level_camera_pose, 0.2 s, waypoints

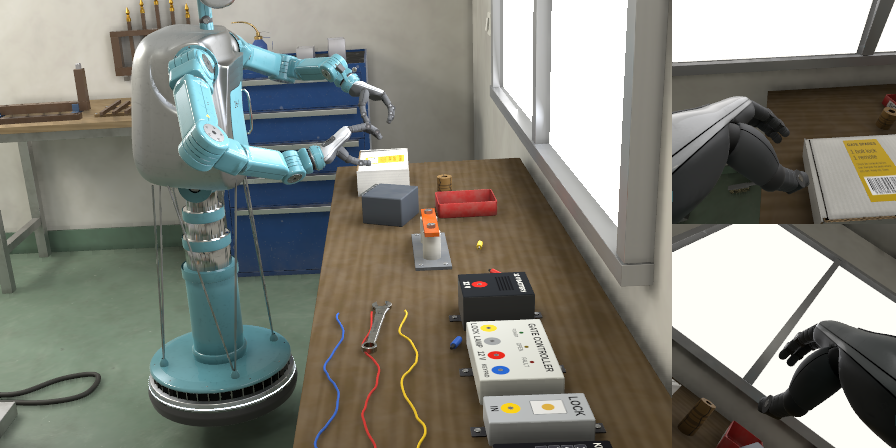R 57 544 2186, 89 40 21, 39 -92 8, 60, tips 15 9 124, 21 84 125, 4 85 125. L 93 552 2593, 11 79 -61, -97 -3 -22, 56, tips 15 -12 125, 21 -82 126, 4 -83 126. Base. Camera 713, -2 32 95, 100 6 0
R514636796589540521539408508060t500500500i500500500m500500500 L523638898511579439403497478056t500500500i500500500m500500500 B500500500

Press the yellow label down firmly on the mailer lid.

L521636909516579441404499473056
